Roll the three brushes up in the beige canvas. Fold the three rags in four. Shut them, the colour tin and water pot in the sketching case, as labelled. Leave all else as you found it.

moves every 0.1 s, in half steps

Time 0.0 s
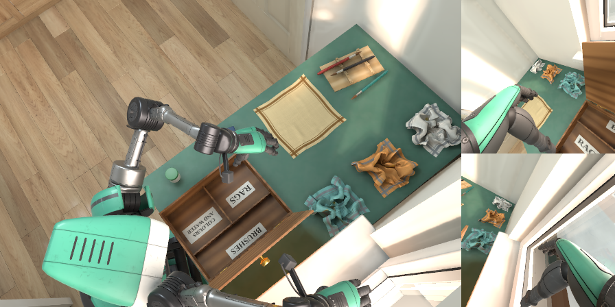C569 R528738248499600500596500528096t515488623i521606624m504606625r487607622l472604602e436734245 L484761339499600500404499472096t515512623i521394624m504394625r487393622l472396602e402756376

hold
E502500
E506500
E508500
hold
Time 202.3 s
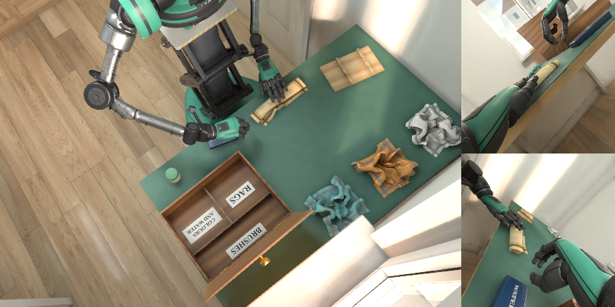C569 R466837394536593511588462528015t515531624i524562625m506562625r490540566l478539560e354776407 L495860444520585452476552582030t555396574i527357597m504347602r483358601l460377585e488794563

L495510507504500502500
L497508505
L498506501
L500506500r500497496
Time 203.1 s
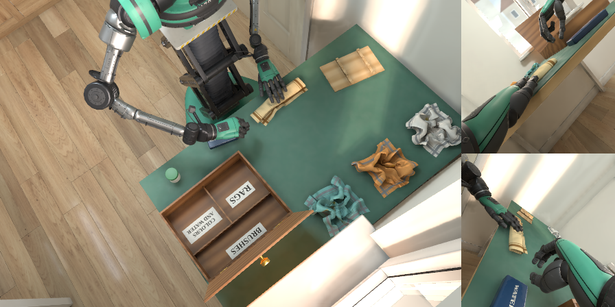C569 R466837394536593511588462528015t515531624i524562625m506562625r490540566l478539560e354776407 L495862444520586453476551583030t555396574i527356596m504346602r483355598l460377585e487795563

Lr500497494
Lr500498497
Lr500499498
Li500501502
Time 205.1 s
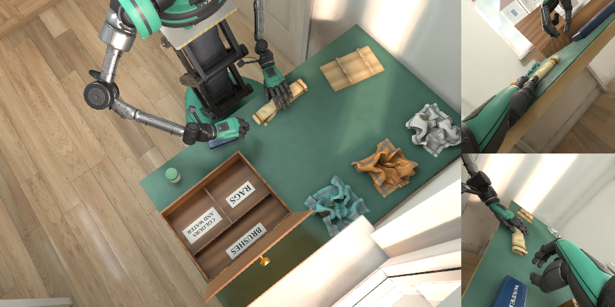C569 R466837394536593511588462528015t515531624i524562625m506562625r490540566l478539560e354776407 L500862437520586453476551583030t555396574i527355594m504346602r482355597l460377585e490798557

Li500502504
hold
Li500501502
hold
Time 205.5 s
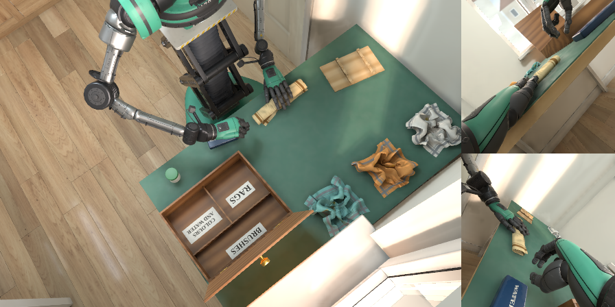C569 R466837394536593511588462528015t515531624i524562625m506562625r490540566l478539560e354776407 L500862437520586453476551583030t555396574i527356596m504346602r482355597l460377585e490798557

L502500496
L507500489
L511500485
L511500485
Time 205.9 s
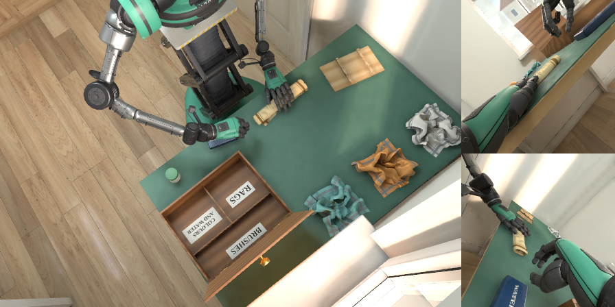C569 R466837394536593511588462528015t515531624i524562625m506562625r490540566l478539560e354776407 L501862435520586453476551583030t555396574i527356597m504346602r482355597l460377585e490798556

L511500485
L511500485
L513502484i500501500
L511502485
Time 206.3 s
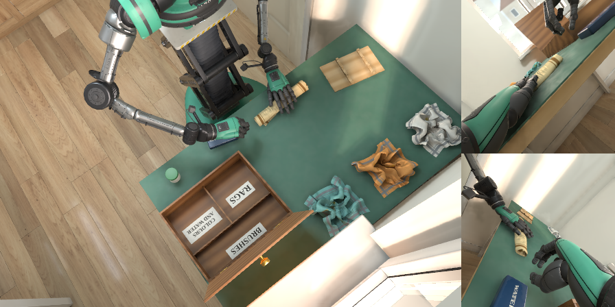C569 R466837394536593511588462528015t515531624i524562625m506562625r490540566l478539560e354776407 L504862432519586453476551583029t555395573i527357597m504346602r482355597l460377585e492799553

L511502485
L511504485t500501502i500499500
L511504485
L511504485t501502503
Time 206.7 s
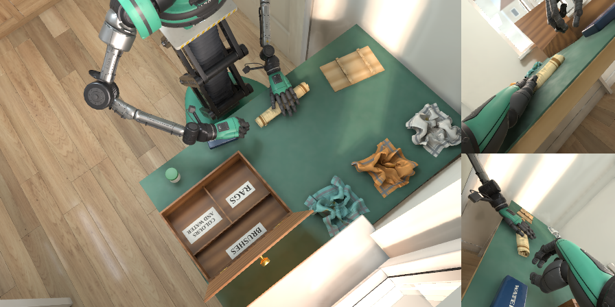C569 R466837394536593511588462528015t515531624i524562625m506562625r490540566l478539560e354776407 L506862429519586452476551582029t555395573i527356596m504346602r482355597l460377585e494800550

L511504485i500500499
L513504484i500501500
L511504488t501502503
Lt502503504
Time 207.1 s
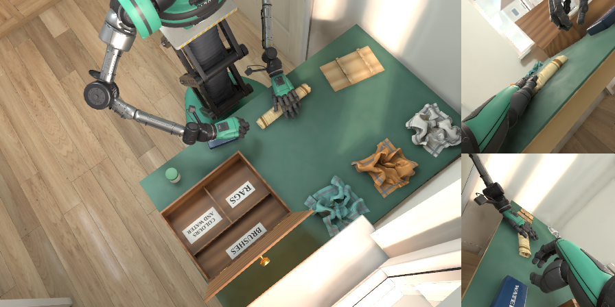C569 R466837394536593511588462528015t515531624i524562625m506562625r490540566l478539560e354776407 L508861426519586452476551582028t555395573i527357597m504346602r482355597l460377585e495801548

hold
hold
hold
L501498502
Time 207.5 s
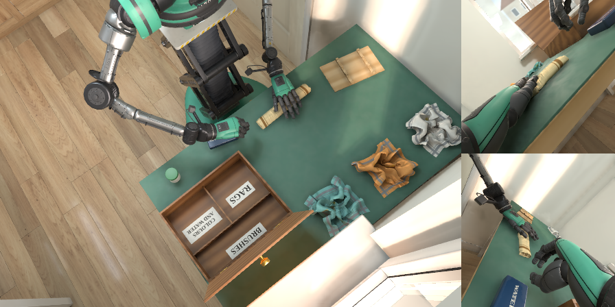C569 R466837394536593511588462528015t515531624i524562625m506562625r490540566l478539560e354776407 L508861426519586452476551582029t555396574i527357597m504346602r482355597l460377585e496801548

L500488500
L502478499
L503470500t500501501
L515454506504498502500t500499499
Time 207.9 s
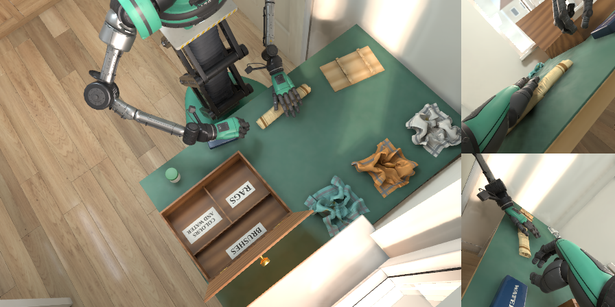C569 R466837394536593511588462528015t515531624i524562625m506562625r490540566l478539560e354776407 L508857426519586453476551583031t556398577i527357597m504346602r482355597l460377585e499799549

L529440513509496505500t499498498
L540436516514494507500
L545440520514494507500e581450510
L546442521511496507500t501500499e576446510
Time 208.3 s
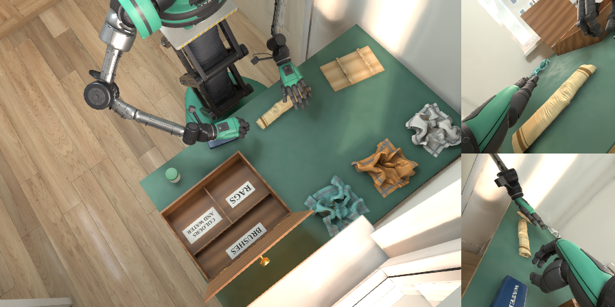C569 R466837394536593511588462528015t515531624i524562625m506562625r490540566l478539560e354775407 L517844430517591462470542586029t556396575i527357597m504346602r482355597l460377585e514791551

L550444523511496507500
L553446523512494508500t500500499
L558448522512494508500
L559452524511494507500
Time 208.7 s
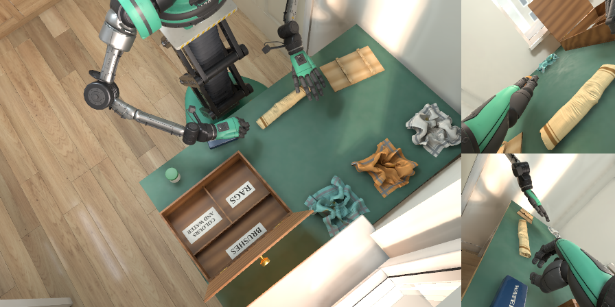C569 R466837394536593511588462528015t515531624i524562625m506562625r490540566l478539560e354776407 L528834435513594470465533588029t556396574i527357597m504346602r482355597l460377585e528779553

L560454525512496505500
L560456525512496505500
L562456524511494507500
L562460524512494508500
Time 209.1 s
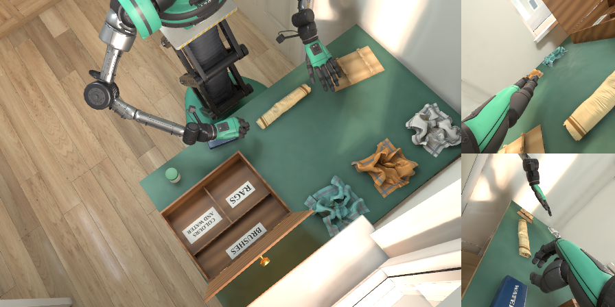C569 R466837394536593511588462528015t515531624i524562625m506562625r490540566l478539560e354776407 L540825441510597478461524589029t556396574i527357597m504346602r482355597l460377585e536765555

L563462526512494508500
L563462526511494507500
L560464525511496507500
L537476516
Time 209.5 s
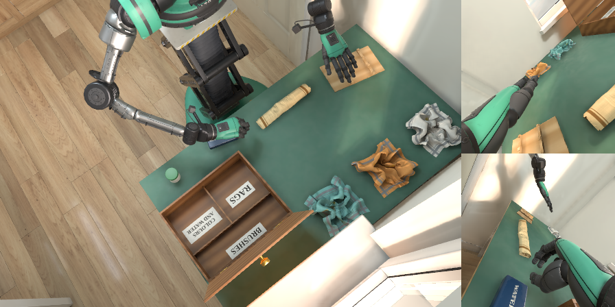C569 R466837394536593511588462528015t515531624i524562625m506562625r490540566l478539560e354776407 L553818446506599486457515589029t556396574i527357597m504346602r482355597l460377585e541752557

L515490506
hold
L500500500502498499500
hold
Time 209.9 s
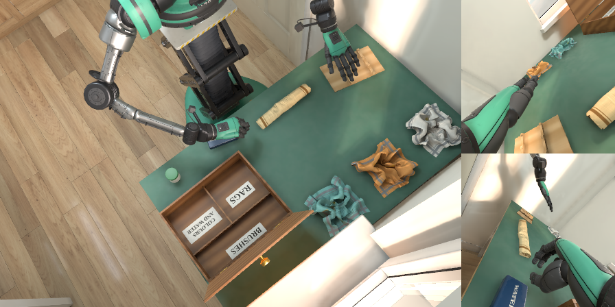C569 R466837394536593511588462528015t515531624i524562625m506562625r490540566l478539560e354776407 L553818447506599487456514589029t556396574i527357597m504346602r482355597l460377585e541750557

L500500500500500500500
L500500500
hold
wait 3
Le493518504
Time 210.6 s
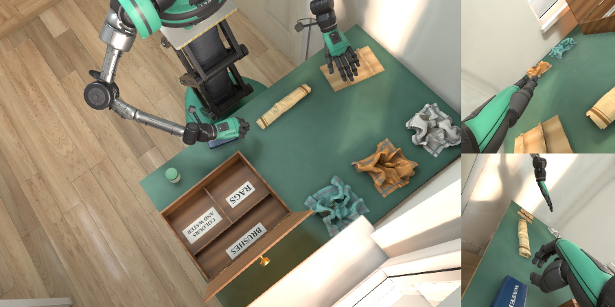C569 R466837394536593511588462528015t515531624i524562625m506562625r490540566l478539560e354776407 L553818447506599487457514589029t556396574i527357597m504346602r482355597l460377585e541750557

Le485536507
L498502501e479548509
Le474556509
Le467564507
